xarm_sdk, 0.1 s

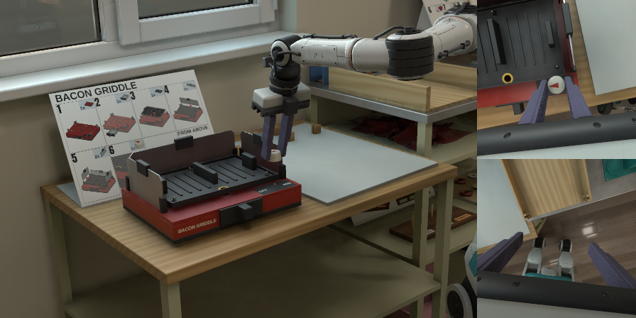R 440 9 457, 0 0 -100, 0 -100 0, 128. L 150 655 146, 24 9 -97, 34 -94 0, 33. Base. Camera -1424 1049 698, 93 -18 -33, -21 -98 -4
right.set_servo_cartesian([440.1, 9.0, 456.9, -179.9, 0.0, 0.0])
right.set_gripper_position(850)
left.set_servo_cartesian([150.0, 655.1, 145.7, 180.0, -15.1, 20.1])
left.set_gripper_position(218)
base.move(0.0, 0.0, 0.0)

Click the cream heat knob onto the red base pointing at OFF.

right.set_servo_cartesian([440.3, 9.2, 456.9, -180.0, 0.0, 0.0])
left.set_servo_cartesian([137.6, 656.8, 113.7, 180.2, -14.9, 21.5])
left.set_gripper_position(150)
base.move(-0.1, 0.0, 0.0)
